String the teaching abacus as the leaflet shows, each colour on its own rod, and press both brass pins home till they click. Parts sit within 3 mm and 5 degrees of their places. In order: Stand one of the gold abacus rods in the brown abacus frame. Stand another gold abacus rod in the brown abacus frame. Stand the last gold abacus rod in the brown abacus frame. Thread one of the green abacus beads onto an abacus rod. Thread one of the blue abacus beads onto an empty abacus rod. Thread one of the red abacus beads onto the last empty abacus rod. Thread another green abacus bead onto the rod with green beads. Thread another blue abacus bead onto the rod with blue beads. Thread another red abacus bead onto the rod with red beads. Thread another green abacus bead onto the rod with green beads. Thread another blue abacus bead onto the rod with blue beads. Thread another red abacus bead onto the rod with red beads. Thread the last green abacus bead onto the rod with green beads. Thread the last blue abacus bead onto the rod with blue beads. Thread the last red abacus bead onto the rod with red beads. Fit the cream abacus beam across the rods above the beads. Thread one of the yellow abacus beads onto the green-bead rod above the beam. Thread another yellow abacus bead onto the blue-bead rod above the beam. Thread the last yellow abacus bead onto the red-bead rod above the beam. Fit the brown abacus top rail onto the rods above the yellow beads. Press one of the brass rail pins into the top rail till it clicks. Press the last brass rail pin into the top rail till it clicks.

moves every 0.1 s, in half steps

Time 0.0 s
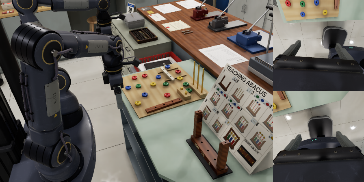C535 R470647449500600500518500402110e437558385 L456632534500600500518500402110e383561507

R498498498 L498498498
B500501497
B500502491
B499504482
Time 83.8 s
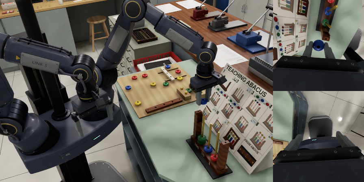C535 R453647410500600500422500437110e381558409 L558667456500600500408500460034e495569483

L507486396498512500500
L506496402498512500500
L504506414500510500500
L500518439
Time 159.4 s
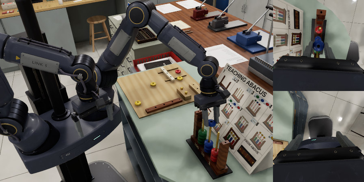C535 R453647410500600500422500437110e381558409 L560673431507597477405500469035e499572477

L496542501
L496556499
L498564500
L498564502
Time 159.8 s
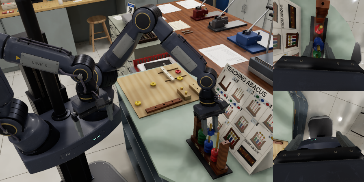C535 R453647410500600500422500437110e381558409 L560686431507597477405499469035e504577474

L498552502
L498532500500500498517
L498516502
hold
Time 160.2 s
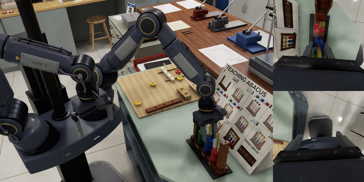C535 R453647410500600500422500437110e381558409 L560693431507597477405500470035e508580472

hold
L498496500
hold
hold
hold
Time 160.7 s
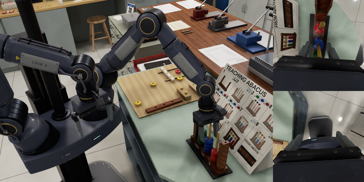C535 R453647410500600500422500437110e381558409 L560693431508597477405500470052e508580472

L498474500
L498448500
L498420502500496500500
L499400508500492500500
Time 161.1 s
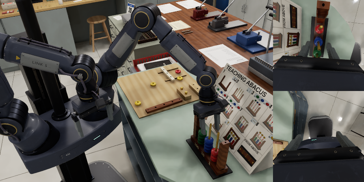C535 R453647410500600500422500437110e381558409 L560680431508597477405500468052e503576475

L498406526502488500500
L496424550502482500500
L495452578502478502500
L495480603502474502500
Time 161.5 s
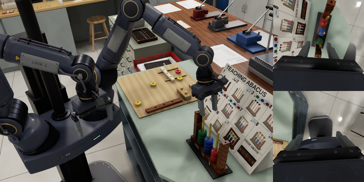C535 R453647410500600500422500437110e381558409 L559666445510597480411500454052e494568483

L496500611502472500500
L494512609502474500500
L494520610502472500500
L496524611502470500500
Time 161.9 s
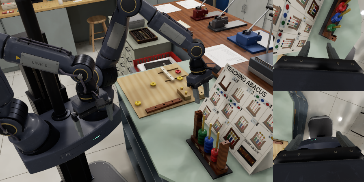C535 R453647410500600500422500437110e381558409 L559670469514598483423500436052e489566492

L494526609502470500500
L494528612502468502500
L495528607502470502500
L496530611502468500500
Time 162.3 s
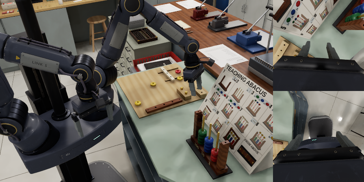C535 R453647410500600500422500437110e381558409 L558676493516598488440500420052e490566496

L494530609502468500500
L492530610502466502500
L495528607502468502500e532520505
L494528609502468502500
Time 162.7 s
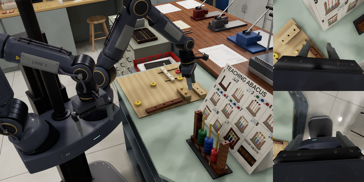C535 R453647410500600500422500437110e381558409 L557683517517598493462500407052e495570498

L494528609502468500500
L492528608502468500500
L492526608502468500500
L494526610500468502500
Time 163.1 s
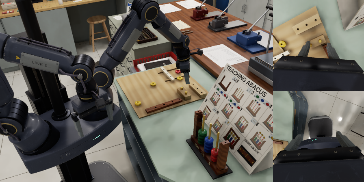C535 R453647410500600500422500437110e381558409 L556690541517598498486500401052e503576503

L494526610500468502500
L494524609502470500500
L492522610502468500500
L492522608500470502500
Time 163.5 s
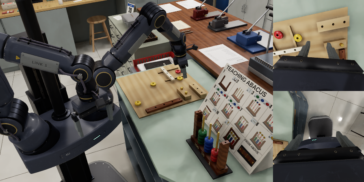C535 R453647410500600500422500437110e381558409 L555696565516599501509500400052e511587512

L494522612500470502500
L494522612500472500500
L492518608500474500500
L492518610502474500500
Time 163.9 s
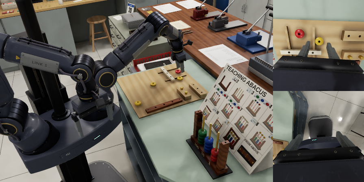C535 R453647410500600500422500437110e381558409 L554700589514599504530500405052e515601525

L494518600502476500500
L493518590500480500500
L496518562500486500500
L499518530
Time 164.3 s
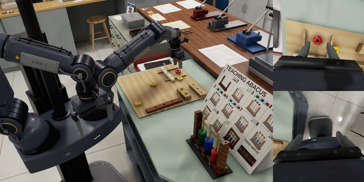C535 R453647411500600500422500437110e381558409 L553705606512599506542500409052e514616537

L498510510
hold
L498498500500498500500
L500498500
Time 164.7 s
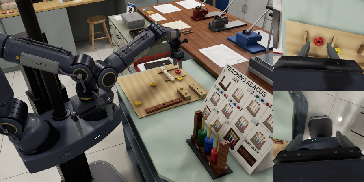C535 R453647410500600500422500437110e381558409 L553706607512599506543500410052e514618538

hold
L498502500
L498518498
L500536498e506528501
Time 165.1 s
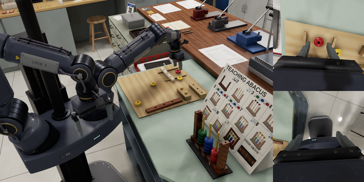C535 R453647410500600500422500437110e381558409 L553709607512599506543500410052e514619538

L500542498e508534501
L500536498500500500460
L498520500500500498460
L496508499500500498460
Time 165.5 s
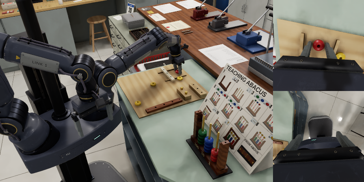C535 R453647410500600500422500437110e381558409 L553716607513599506543500410036e515625539

L498500500500500500460
L500500498500500500490
L498500500500500500490
L498500500500500500490
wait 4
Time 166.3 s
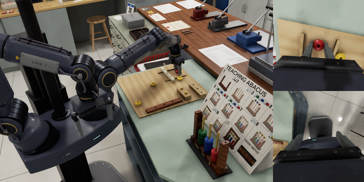C535 R453647410500600500422500437110e381558409 L553716607513599506543500410034e515625539

L499480496500502500500
L498460488500504500500
L500444464500510500500
L502440436500518500500
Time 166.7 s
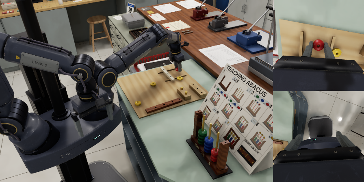C535 R453647411500600500422500437110e381558409 L553709603513599505540500408034e516617536

L504440414500522500500
L504444403500524500500
L504450399500524502500
L504454399500526502500
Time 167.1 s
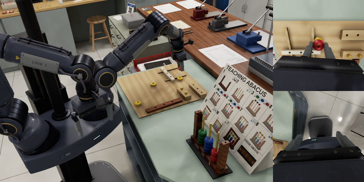C535 R453647410500600500422500437110e381558409 L555697583514599503523500403034e515598522

L505458397500528500500
L503460395500528500500
L503462393500528500500
L503464395498528500500
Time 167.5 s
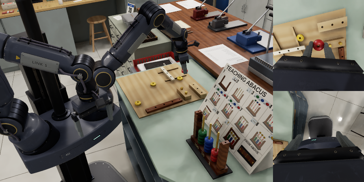C535 R453647410500600500422500437110e381558409 L556688560514599501502501400034e509584510

L503466395498528502500
L503466393500530502500
L503468393500530500500
L503470393498530500500e467468468
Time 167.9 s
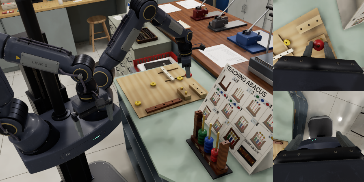C535 R453647410500600500422500437110e381558409 L557682536514599498479501402034e500574502

L504470391498530500500
L504472391500530500500
L504474391500532500500
L504476391500532500500
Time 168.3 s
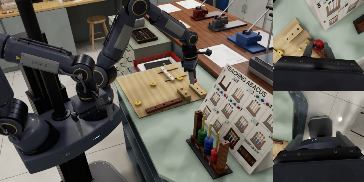C535 R453647410500600500422500437110e381558409 L559676512513599495457501410034e493568496

L504476389498532500500
L502476391498530500500
L502478389500530500500
L504480391500530500500
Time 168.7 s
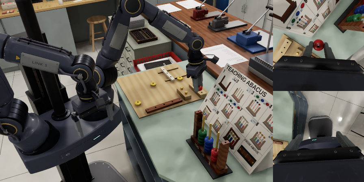C535 R453647410500600500422500437110e381558409 L560671488511599492437501422034e490566493

L504482391500530500500
L502482389498528500500
L502484389498528500500
L502486391500528500500
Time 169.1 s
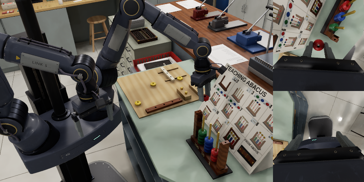C535 R453647410500600500422500437110e381558409 L561668464509599489422500438034e492567487

L502488389500528500500
L502490389500526500500
L504492389498526500500
L502496391498524500500
